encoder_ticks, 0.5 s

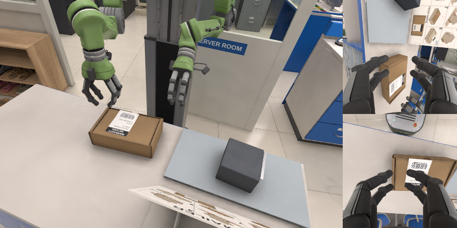R joints -22 -13 59 69 124 145 44, 464 -34 136, 5 5 -100, -20 98 4, 29, tips 18 -23 147, 18 22 146, -18 23 147, -18 -23 146. L joints -14 -54 20 134 143 64 8, 377 192 143, 76 8 -65, 64 7 76, 50, tips 18 33 146, 18 -33 147, -18 -33 147, -18 33 146. Torso joints 818. Base. Camera 894 329 573, -70 -20 -68, -33 94 6
1795,1902,2721,2831,3456,3700,2545,29,18,-23,147,18,22,146,-18,23,147,-18,-23,146,1885,1438,2277,3575,3678,2773,2136,50,18,33,146,18,-33,147,-18,-33,147,-18,33,146,818,0,0,2048

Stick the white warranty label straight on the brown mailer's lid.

1672,1959,2554,2888,3504,3561,2804,29,18,-23,147,18,23,146,-18,23,147,-18,-23,146,1884,1438,2277,3575,3678,2772,2137,50,18,33,146,18,-32,147,-18,-32,147,-18,32,146,818,0,0,2048
